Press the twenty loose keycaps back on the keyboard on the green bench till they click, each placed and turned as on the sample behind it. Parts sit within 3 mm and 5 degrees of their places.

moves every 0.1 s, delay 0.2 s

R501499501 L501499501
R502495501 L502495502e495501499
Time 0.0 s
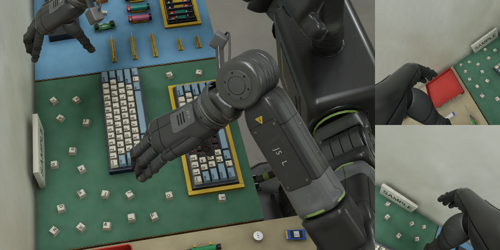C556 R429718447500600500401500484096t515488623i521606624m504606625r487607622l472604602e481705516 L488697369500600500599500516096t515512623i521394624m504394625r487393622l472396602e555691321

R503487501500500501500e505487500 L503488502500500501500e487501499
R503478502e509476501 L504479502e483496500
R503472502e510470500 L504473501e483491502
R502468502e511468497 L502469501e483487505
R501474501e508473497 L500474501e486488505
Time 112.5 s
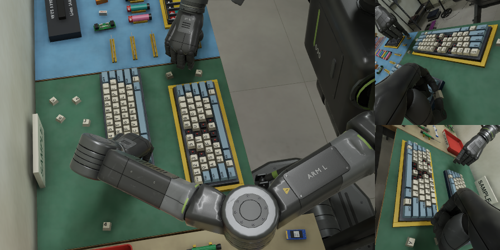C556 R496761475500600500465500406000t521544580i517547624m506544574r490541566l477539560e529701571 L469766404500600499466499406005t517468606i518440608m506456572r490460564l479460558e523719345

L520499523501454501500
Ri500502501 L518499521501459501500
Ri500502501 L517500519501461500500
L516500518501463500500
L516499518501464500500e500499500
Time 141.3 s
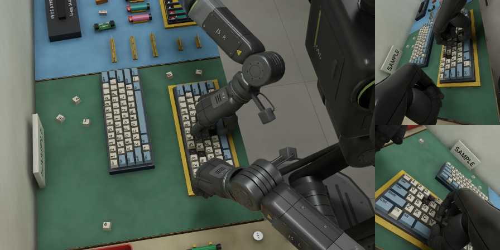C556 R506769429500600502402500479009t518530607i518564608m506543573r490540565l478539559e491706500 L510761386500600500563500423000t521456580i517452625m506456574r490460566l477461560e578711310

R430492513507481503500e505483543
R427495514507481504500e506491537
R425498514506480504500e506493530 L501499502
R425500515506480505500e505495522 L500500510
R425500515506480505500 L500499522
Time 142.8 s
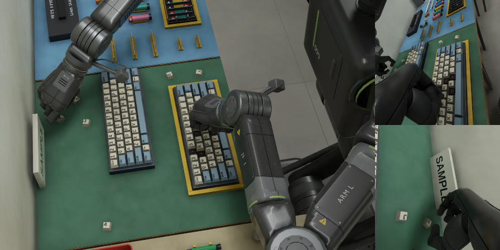C556 R417771447471594518448500415009t518530607i518563608m506543574r490540566l479539559e492705517 L509761427500600500563500422000t521456580i517452625m506456574r490460566l477461560e537716330

hold
hold
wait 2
R502498499
L501499500
hold
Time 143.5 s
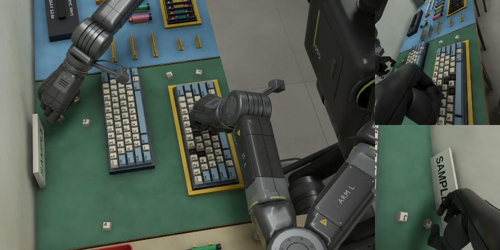C556 R417771447471594518448500415009t518530607i518563608m506543574r490540566l479539559e492705517 L509761426500600500563500422000t521456580i517452625m506456574r490460566l477461560e537716329

hold
L501499500
R499503501 L501504500
R497509503 L501513500
R496515504 L501518500
R495516503 L501515500
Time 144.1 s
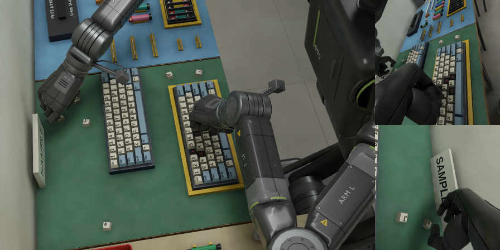C556 R417772447471594518448500415009t518530607i518563608m506543574r490540566l479539559e492707516 L509763426500600500563500422000t521456580i517452625m506456574r490460566l477461560e537717329

R496515503 L501512500
R497510502 L501513500
R499506502t500505500i500495500 L501513500
R499502501 L502516500i500499500
Ri501495500 L503518499
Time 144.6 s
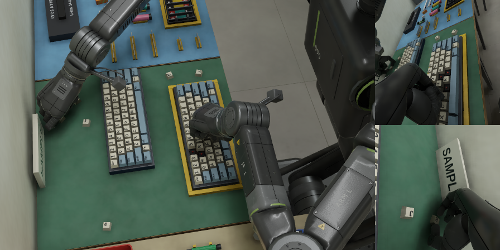C556 R415779448471594518447500415009t518530607i518563608m506543574r490540566l479539559e492711515 L508769426499600501563501422000t521456580i518454624m506456574r490460566l477461560e538721329

Rt500500499i500499500 Li499497501
R501500499t500498499i500499499m500500499r500500499 L506512496i499495502
Rl500500499 L506503496i499494503
Rt500500499i500498499m500500498r500500498 L506495496i499494503
R501498500t500501500 L504487498
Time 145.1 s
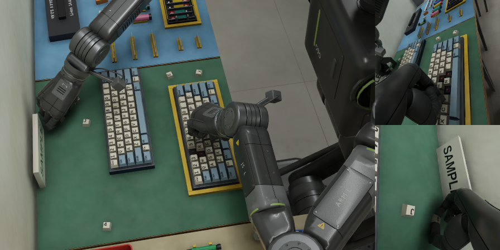C556 R414780449471594518447500415005t517532606i518560608m506543574r490540566l479539559e492712515 L508769427499600501563502422000t521456580i518457622m506456574r490460566l477461560e538721329

R501497500i500499500 L502480495i499496501
R501496501l500501499 L502480487i500499500e511483490
R501493501 L502485469e530483477
R501487500 L503491446
R506480499500502500500e501486504 L504495430
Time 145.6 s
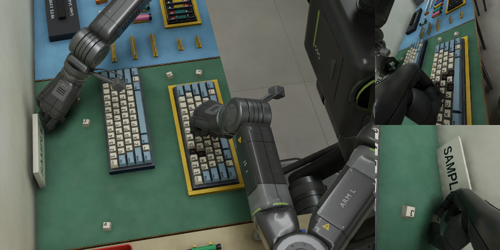C556 R414780449471594518448500415004t517532606i518559608m506543572r490540564l479539558e492711515 L509763422500600500563500422000t521456580i517453624m506456574r490460566l477461560e543715324

R515472498500504500500e501477507 L505498425i500498501
R532473496500508500500e503478514 L504499435
R552479494500513500500e504486518 L503500456499500500500
R566485491500517500500 L501499477
R573492490499520500500 L500499492
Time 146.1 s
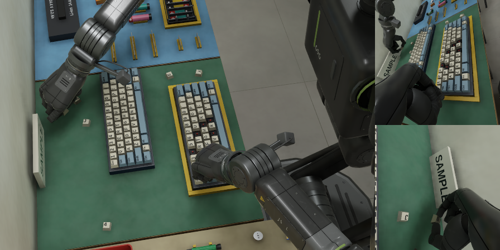C556 R423769447472594521441500419004t517532606i518559608m506543572r490540564l479540558e493702521 L510761390500600501563501422000t521456580i518453624m506456574r490460566l477461560e576711311

R576497489500521500500e499493494
R577499489500521499500e496496480
R578500489500520499500e495496471
R578501489500520499500e495499460
R577499489501521499500e496496450
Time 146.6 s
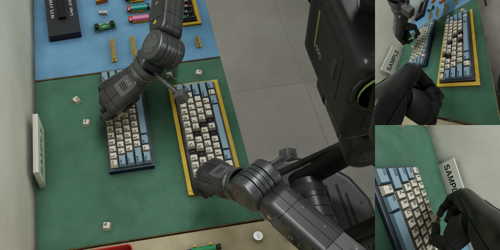C556 R460766441480594528417499444004t517532606i518559608m506543572r490540564l479540558e492700517 L510762386500600500563500422000t521456580i518452625m506456574r490460566l477461560e578711310

R579500490501521499500e498501442
R574501491501520499500e502500439
R566504492501517499500e508491438
R549505494501513499500e511485448
R529505497501508499500e508491468
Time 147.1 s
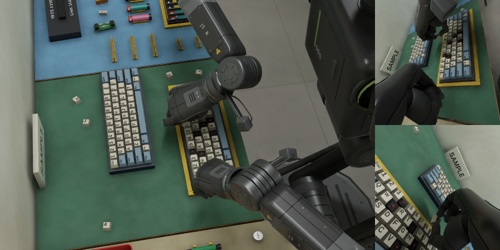C556 R498766435490594532403499475004t517532606i518559608m506543572r490540564l479540558e492698490 L510762385500600500563500422000t521456580i518452625m506456574r490460566l477461560e578711310

R512504500
R503502502501501499500
R500501501
hold
hold
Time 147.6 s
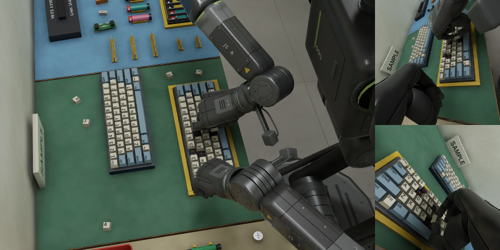C556 R509768433494594534401499484004t517532606i518559608m506543572r490540564l479540558e494696482 L510761386500600500563500422000t521456580i518452625m506456574r490460566l477461560e577711310

R501504501e499507500
R501509502e499514499
R500511503 L500499501
R500508502
R500504501
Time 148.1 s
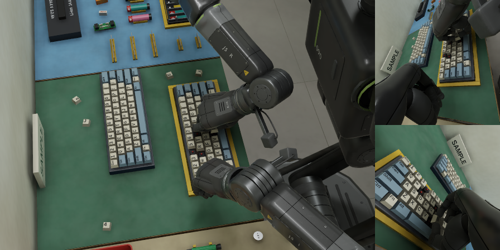C556 R509771433494594534401500484004t517532606i518559608m506543572r490540564l479540558e493700482 L510761386500600500563500422000t521456580i518452625m506456574r490460566l477461560e577711310

R501502500
Ri500499500
R501500501t500499500i500501500
Rt500498500i500502500
R500499501t500497501i500503500
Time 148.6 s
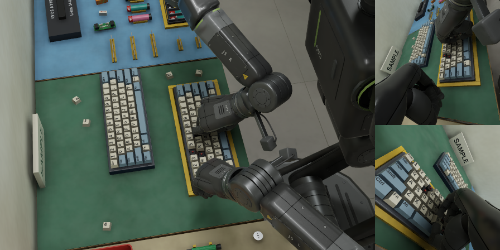C556 R508773433494594534401500484004t517532606i518559608m506543572r490540564l479540558e493701482 L510761386500600500563500422000t521456580i518452625m506456574r490460566l477461560e577711310

R500497501t500497501i500503500
R500495501t500498500
R500492502e501492500
R498489505499500500500t500501500i499501500m500500501r500500501l500500501e501484504 L500499502
R491488518496498499500e498475525 L500499508
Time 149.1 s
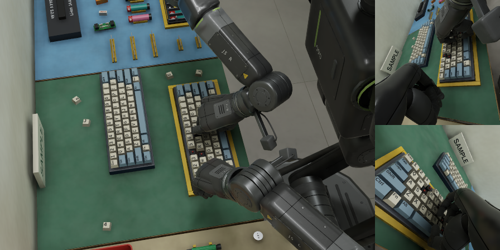C556 R509772434494594534401500484009t517529607i518563608m506543572r490540564l479540558e493699482 L510761385500600500563500422000t521456580i518452625m506456574r490460566l477461560e578711310

R482488534493496498500m500500502r500500502e493483555 L500499517
R472490550491494498500l500500501e494492585 L499499535
R467493559489493497500e504497607 L497499553
R466495562488492497500e520498616 L496499562
R469498560488492497500l501499501e537504611 L497500562
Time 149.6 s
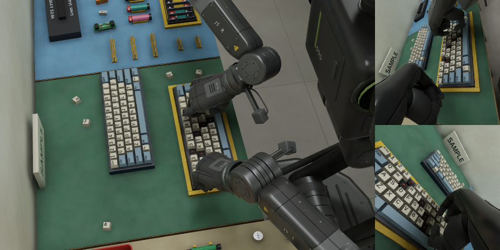C556 R500767448495597524402500478009t518530607i518564608m506543574r490540566l478540559e493692514 L510761395500600500563500422000t521456580i518452625m506456574r490460566l477461560e565712313

R469501558489492497500 L498500561
R469502557489493496500 L498498560
R476509546491495497500 L499500547
R484512529494497498500 L499498529
R493510512498498499500 L500499512
